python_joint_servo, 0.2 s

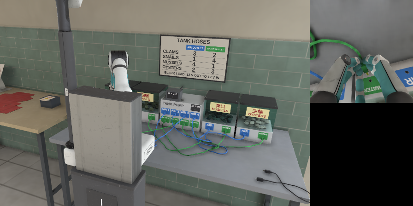R joints -34 45 88 -12 37 26, 618 335 35, 23 0 -97, 93 29 22, 12, tips 0 -11 145, 13 -2 146, 13 12 147, -12 7 145, -7 -3 143. Torso joints 619. Base. Camera -838 -469 751, 88 32 -34, 35 -94 2
arm.servo_j([-0.588, 0.786, 1.533, -0.207, 0.638, 0.448])
arm.gripper.move(0.012)
arm.move_thumb(0.000, -0.011, 0.145)
arm.move_index(0.013, -0.002, 0.146)
arm.move_middle(0.013, 0.012, 0.147)
arm.move_ring(-0.012, 0.007, 0.145)
arm.move_little(-0.007, -0.003, 0.143)
torso.move(0.619)
base.move(0.000, 0.000, 0.000)

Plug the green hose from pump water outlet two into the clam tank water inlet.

arm.servo_j([-0.578, 0.811, 1.477, -0.227, 0.654, 0.494])
arm.gripper.move(0.000)
arm.move_thumb(0.000, -0.003, 0.141)
arm.move_index(-0.001, 0.001, 0.137)
arm.move_middle(0.000, 0.000, 0.137)
arm.move_ring(0.000, 0.000, 0.137)
arm.move_little(0.000, 0.001, 0.138)
